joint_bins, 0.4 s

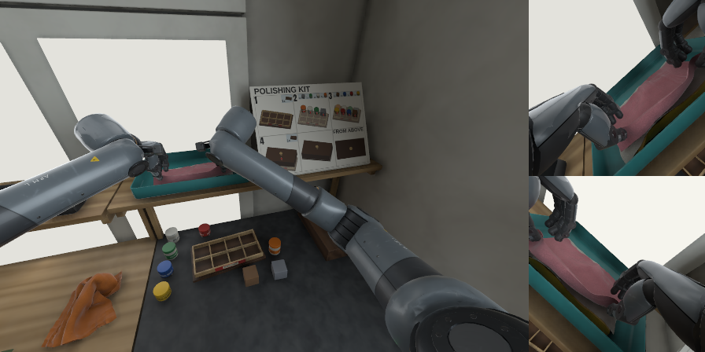R joints 54 38 -30 98 30 -85 43, 705 -153 407, 20 0 -98, 98 1 20, 19, tips 17 30 123, 25 65 125, 6 65 124, -14 65 121. L joints 81 44 -65 86 57 -59 46, 737 27 410, 20 -7 -98, -92 32 -21, 19, tips 17 -28 123, 25 -64 125, 6 -63 124, -14 -66 122. Torso joints 724. Base. Head -25 32. Camera 131 -38 721, 77 -36 -53, -42 -91 0

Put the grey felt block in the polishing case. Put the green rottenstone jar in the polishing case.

128 128 128 128 128 128 128 61 128 130 128 128 127 129 128 126 129 128 128 128 128 128 128 128 128 128 128 62 129 127 128 128 130 128 128 128 128 128 128 128 128 128 128 128 128 128
